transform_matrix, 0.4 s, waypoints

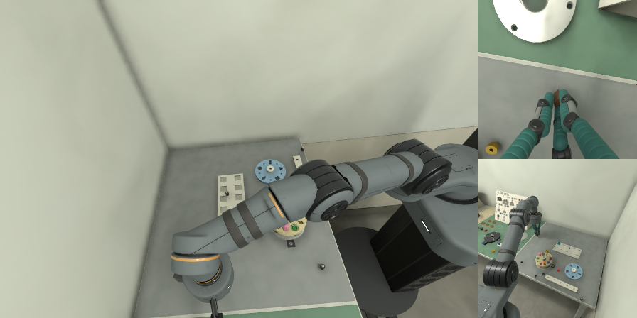R 699 198 41, 1 0 -100, 59 81 1, 12. Base. Camera 597 338 711, 3 -67 -74, -100 5 -9
matrix: -0.805 0.593 0.013 0.699 0.593 0.805 -0.002 0.198 -0.012 0.006 -1.000 0.041; gripper: 0.012
base: 0.000 0.000 0.000

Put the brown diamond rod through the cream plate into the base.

matrix: -0.986 0.165 0.013 0.583 0.165 0.986 0.000 0.141 -0.013 0.002 -1.000 0.084; gripper: 0.007
